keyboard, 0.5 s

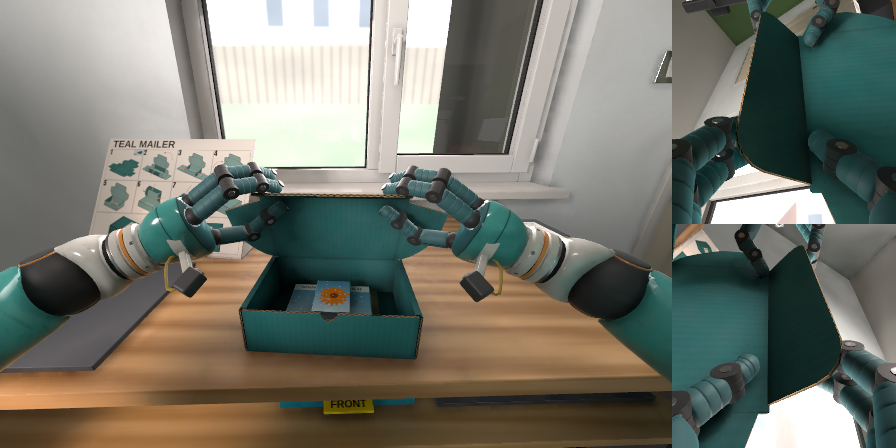R 77 88 323, -87 -27 40, 0 -83 -56, 36, tips 0 -27 145, 12 26 147, -12 25 147. L -84 84 326, 87 -29 39, 1 82 57, 35, tips 0 27 145, 12 -26 147, -12 -26 147. Base. Head 0 20. Camera 1070, 0 35 94, 100 0 0

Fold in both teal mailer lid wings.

R> f22 w26 k7 e3 j2 x3 index 0 -3 -1 L> d1 f22 w27 k7 q3 l2 x1
